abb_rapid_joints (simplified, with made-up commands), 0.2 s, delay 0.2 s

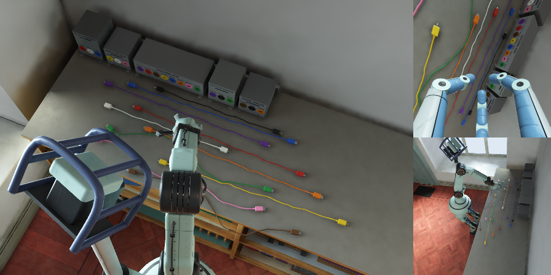R joints -20 8 123 16 9 7, 473 192 1047, 50 26 -83, 87 -11 49, 30, tips 0 -24 146, 20 11 146, -20 11 146. Torso joints 286. Base. Camera -193 -153 2512, 40 16 -90, 37 -93 0
MoveAbsJ [-19.8,7.7,123.2,15.6,8.9,6.5], v10, fine, tool0;
g_MoveTo 29.8;
Set_thumb [0.0,-23.6,146.4];
Set_index [19.8,11.0,145.7];
Set_middle [-19.8,10.9,145.7];
Set_torso [285.7];
Set_base [0.0,0.0,0.0];

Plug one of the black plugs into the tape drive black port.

MoveAbsJ [-21.5,10.5,124.8,24.2,-1.3,15.6], v200, fine, tool0;
g_MoveTo 32.6;
Set_thumb [0.0,-24.4,146.7];
Set_index [21.6,11.9,146.2];
Set_middle [-21.7,11.9,146.3];
Set_base [-0.2,0.0,0.0];
